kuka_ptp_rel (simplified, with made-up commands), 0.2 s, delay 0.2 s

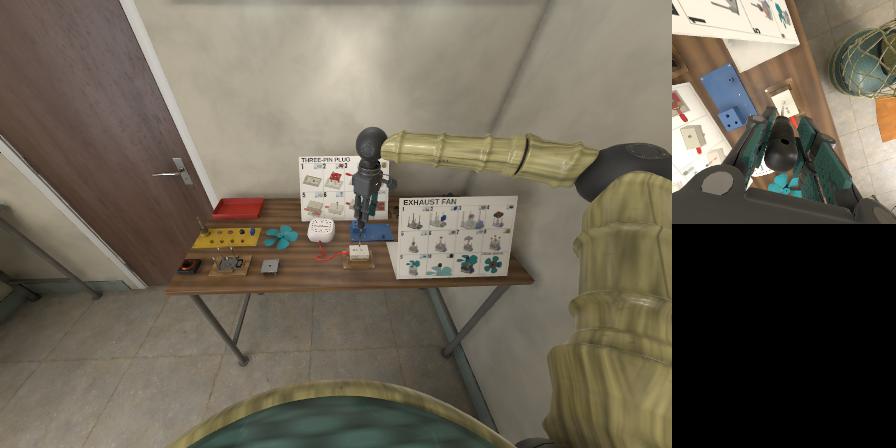R joints 107 44 77 107 101 86 -165, 715 -157 245, 0 -1 -100, -73 68 -1, 31. Torso joints 702. Camera 134 -8 709, 75 -7 -66, -9 -100 0

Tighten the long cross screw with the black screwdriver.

PTP_REL {A1 0.00, A2 0.45, A3 -0.11, A4 0.58, A5 -0.14, A6 -0.11, A7 0.12}
GRIP(22.8)
